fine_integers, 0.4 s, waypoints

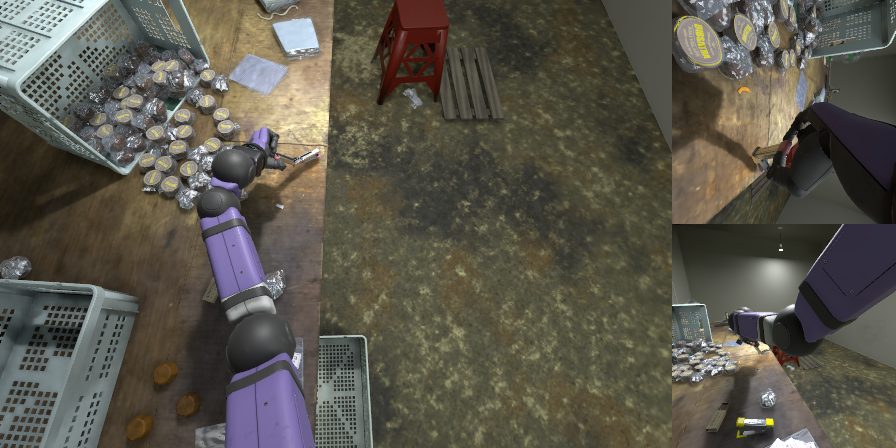R 694 159 100, 30 -57 -77, 83 56 -8, 0, tips 20 32 105, 19 62 105, 7 32 70, -8 28 64, -17 31 57. Base. Camera 256 2 752, 36 1 -93, 3 -100 0
69384,15894,9991,11495,22429,-5202,21,2019,3189,10467,1937,6176,10510,683,3245,7020,-758,2834,6382,-1708,3091,5670,0,0,0

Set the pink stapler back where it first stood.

68627,15896,5728,10239,21092,-5621,0,2049,4771,9472,2169,4559,9516,681,3205,7095,-780,2844,6225,-1652,3094,5748,-1,0,-1
